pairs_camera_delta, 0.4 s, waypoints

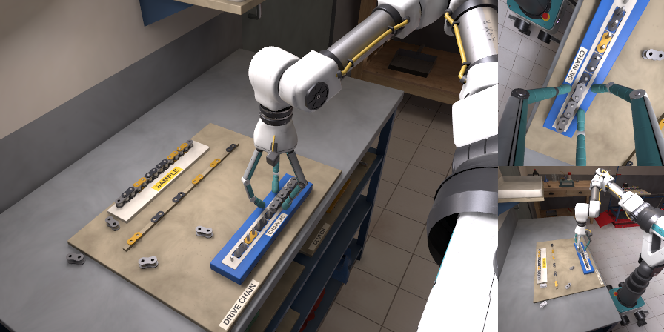R 53 72 900, 2 79 62, -81 -35 48, 46, tips 0 -27 199, 23 13 199, -30 17 200. Base. Camera 694, -3 -76 -65

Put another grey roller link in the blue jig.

position x=-16 y=-12 z=-17 rotation rx=+0.5 ry=+6.3 rz=+5.0 grip=-4 thumb thumb_x=+0 thumb_y=+0 thumb_z=+0 index index_x=+0 index_y=+0 index_z=+0 middle middle_x=+6 middle_y=-3 middle_z=+0 | base forward=+0 left=+0 turn_left=+0.0
